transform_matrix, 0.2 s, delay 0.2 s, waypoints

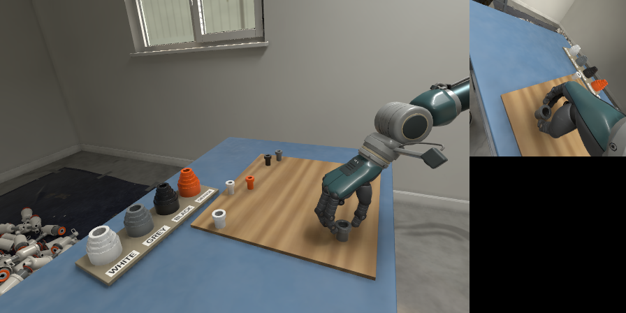R 284 -349 48, 0 0 -100, 94 35 0, 34, tips 15 22 124, 24 71 125, 7 71 125, -10 40 66, -22 39 60. Base. Camera 376 125 406, 23 -89 -40, -97 -22 -9
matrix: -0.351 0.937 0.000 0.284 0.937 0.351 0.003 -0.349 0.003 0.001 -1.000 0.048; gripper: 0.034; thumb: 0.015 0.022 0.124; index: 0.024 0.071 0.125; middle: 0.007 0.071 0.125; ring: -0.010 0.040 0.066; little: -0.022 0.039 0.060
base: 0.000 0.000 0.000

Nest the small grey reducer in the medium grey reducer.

matrix: -0.350 0.937 0.001 0.284 0.937 0.350 0.003 -0.349 0.003 0.002 -1.000 0.047; gripper: 0.010; thumb: 0.016 0.036 0.122; index: 0.023 0.064 0.125; middle: 0.006 0.064 0.124; ring: -0.010 0.040 0.063; little: -0.021 0.039 0.057
base: -0.001 0.000 0.000
